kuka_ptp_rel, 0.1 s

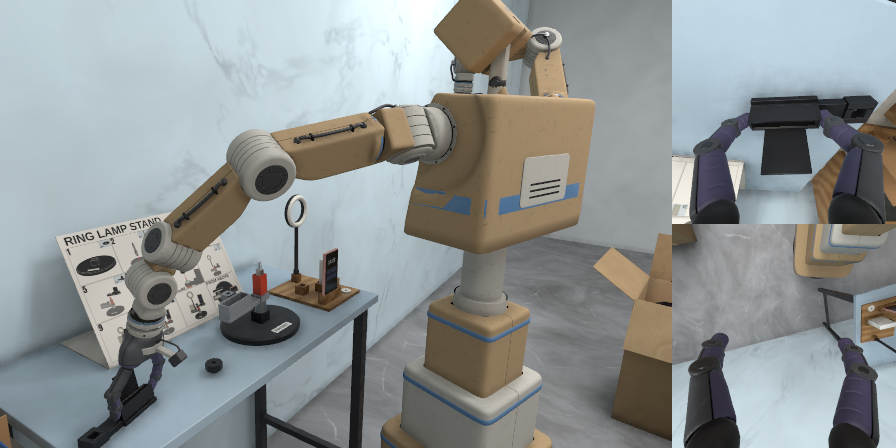R joints -24 146 46 99 -84 49 47, 352 -336 450, 1 0 -100, 0 100 0, 126, tips 0 -74 146, 0 74 147. L joints 64 82 -127 53 -16 23 28, 211 756 29, 20 13 -97, -53 85 0, 73, tips 0 46 146, 0 -44 147. Torso joints 546. Base. Camera -589 962 555, 74 -62 -25, -64 -77 3

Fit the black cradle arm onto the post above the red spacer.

L: PTP_REL {A1 5.55, A2 2.18, A3 1.96, A4 2.85, A5 -7.29, A6 -2.75, A7 -4.30}
L: GRIP(57.9)
